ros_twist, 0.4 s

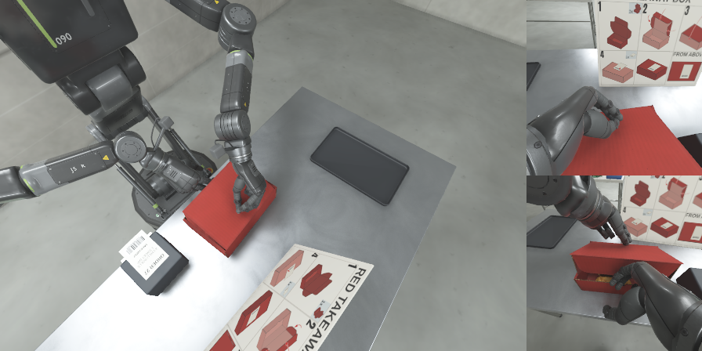R 448 5 92, -3 55 -84, 99 -11 -10, 40, tips 15 19 124, 23 75 125, 6 74 125, -10 40 66, -22 39 60. L 607 -4 113, 1 -59 -81, -96 -24 17, 0, tips 13 -45 122, 23 -49 125, 6 -54 127, -10 -41 60, -22 -40 55. Base. Camera 822 -149 747, -32 36 -87, 74 67 0

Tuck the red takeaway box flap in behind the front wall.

right_twist: {linear: {x: -0.023, y: -0.003, z: -0.022}, angular: {x: 0.00, y: 0.00, z: 0.00}}
right_gripper: {position: 0.041}
right_thumb: {thumb_x: 0.000, thumb_y: 0.000, thumb_z: 0.000}
right_index: {index_x: 0.000, index_y: 0.000, index_z: 0.000}
right_middle: {middle_x: 0.000, middle_y: 0.000, middle_z: 0.000}
right_ring: {ring_x: 0.000, ring_y: 0.000, ring_z: 0.000}
right_little: {little_x: 0.000, little_y: 0.000, little_z: 0.000}
left_twist: {linear: {x: -0.011, y: -0.002, z: -0.015}, angular: {x: 0.00, y: 0.00, z: 0.00}}
left_gripper: {position: 0.000}
left_thumb: {thumb_x: 0.000, thumb_y: 0.000, thumb_z: 0.000}
left_index: {index_x: 0.000, index_y: 0.000, index_z: 0.000}
left_middle: {middle_x: 0.000, middle_y: 0.000, middle_z: 0.000}
left_ring: {ring_x: 0.000, ring_y: 0.000, ring_z: 0.000}
left_little: {little_x: 0.000, little_y: 0.000, little_z: 0.000}
cmd_vel: {linear: {x: 0.000, y: 0.000}, angular: {z: 0.000}}
